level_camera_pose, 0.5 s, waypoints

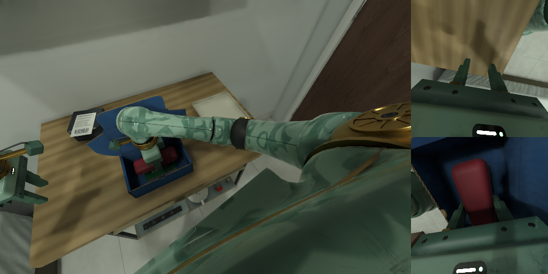R -174 522 268, 0 100 0, -45 0 89, 55. L -435 435 132, 0 100 0, 47 0 -88, 40. Base. Camera 1381, 0 82 58, 100 0 0
R457630317500600500455500589055 L391609283500600500547500412040 B500500500

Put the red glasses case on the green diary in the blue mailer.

R457637317500600500455500589068
